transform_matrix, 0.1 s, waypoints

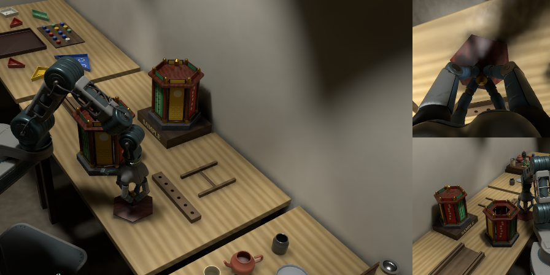R 149 -525 64, 0 0 -100, 100 1 0, 19, tips 0 -18 158, 19 0 158, 0 20 158, -19 0 157. Base. Camera -892 -1195 1269, 74 29 -60, 42 -90 8
matrix: -0.008 1.000 -0.002 0.149 1.000 0.008 -0.001 -0.525 -0.001 -0.002 -1.000 0.064; gripper: 0.019; thumb: 0.000 -0.018 0.158; index: 0.019 0.000 0.158; middle: 0.000 0.020 0.158; ring: -0.019 0.000 0.157
base: 0.000 0.000 0.000

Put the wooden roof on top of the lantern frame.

matrix: -0.021 1.000 0.003 0.149 1.000 0.021 0.004 -0.525 0.004 0.003 -1.000 0.068; gripper: 0.006; thumb: 0.000 -0.009 0.154; index: 0.007 0.000 0.152; middle: 0.000 0.007 0.152; ring: -0.007 0.000 0.151
base: 0.001 0.000 0.000
